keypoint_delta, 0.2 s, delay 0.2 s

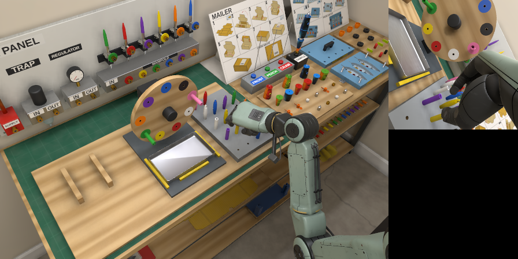R 168 805 737, -8 86 50, -86 -31 41, 16, tips 19 32 148, 20 81 150, 8 52 89, -13 49 80. Base. Camera 1732, 2 74 67, 100 -3 0

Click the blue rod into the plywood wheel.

R561490569508524403515535433t500500500i501499500m500500499r500500500 B500500500
